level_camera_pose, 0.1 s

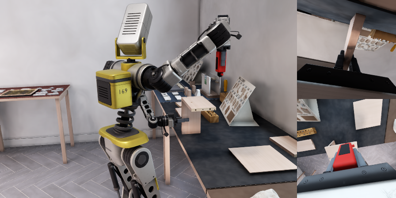R 371 178 1376, -1 100 1, 14 2 -99, 42. L 217 537 1535, 100 -3 9, -9 0 100, 16. Base. Camera 1432, -1 25 97, 100 3 0
R593545594499600501514502401042 L554634634600497509491500600016 B500500500

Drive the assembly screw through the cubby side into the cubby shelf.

R595544592500600501514501401032 L554634634600497509491501600000
